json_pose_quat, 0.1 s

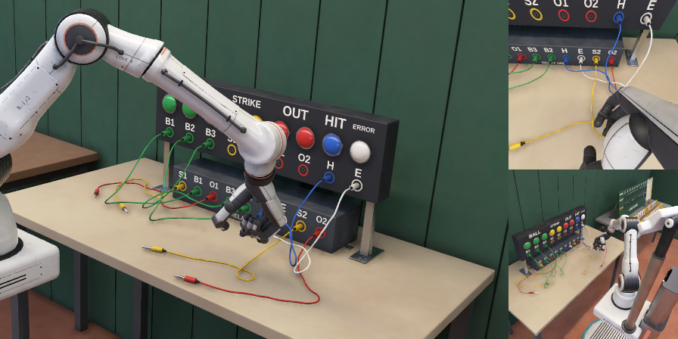R 502 -330 114, -24 51 -83, 87 -27 -42, 24, tips 24 35 155, 24 98 156, 9 62 105, -14 57 94, -31 56 85. Base. Camera -699 -1235 755, 78 55 -30, 60 -80 7
{"arm": {"position": [0.502, -0.330, 0.114], "rotation": [0.292, -0.797, -0.527, -0.044], "gripper": 0.024, "thumb": [0.024, 0.035, 0.155], "index": [0.024, 0.098, 0.156], "middle": [0.009, 0.062, 0.105], "ring": [-0.014, 0.057, 0.094], "little": [-0.031, 0.056, 0.085]}, "base": [0.000, 0.000, 0.000]}

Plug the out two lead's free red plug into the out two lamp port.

{"arm": {"position": [0.470, -0.317, 0.090], "rotation": [0.294, -0.736, -0.605, -0.073], "thumb": [0.023, 0.035, 0.155], "index": [0.023, 0.099, 0.156], "ring": [-0.014, 0.057, 0.093], "little": [-0.030, 0.056, 0.084]}}
